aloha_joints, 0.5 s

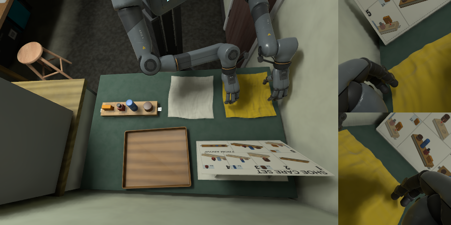R joints 37 20 -70 93 4 -89 97, 527 10 51, 0 0 -100, 93 -36 0, 78, tips 16 -1 124, 28 93 125, 6 94 124, -17 94 121. L joints 23 33 -34 89 31 -55 14, 630 176 51, 0 1 -100, -92 38 1, 78, tips 17 0 124, 28 -94 125, 6 -94 125, -17 -94 121. Torso joints 733. Base. Camera 705 -377 827, -33 8 -94, 54 84 -12
[0.409, 0.569, -0.593, 1.546, 0.545, -0.953, 0.248, 0.81, 0.017, 0.000, 0.124, 0.028, -0.094, 0.125, 0.006, -0.094, 0.125, -0.017, -0.094, 0.121, 0.637, 0.354, -1.220, 1.622, 0.069, -1.556, 1.696, 0.81, 0.016, -0.001, 0.124, 0.028, 0.093, 0.125, 0.006, 0.094, 0.124, -0.017, 0.094, 0.121, 0.733, 0.000, 0.000, 0.000]

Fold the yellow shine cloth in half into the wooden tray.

[0.409, 0.561, -0.599, 1.524, 0.545, -0.934, 0.240, 0.81, 0.017, 0.000, 0.124, 0.028, -0.094, 0.125, 0.006, -0.094, 0.125, -0.017, -0.094, 0.121, 0.632, 0.345, -1.226, 1.598, 0.062, -1.544, 1.707, 0.80, 0.016, -0.001, 0.124, 0.028, 0.094, 0.125, 0.006, 0.094, 0.124, -0.017, 0.094, 0.121, 0.733, 0.000, 0.000, 0.000]
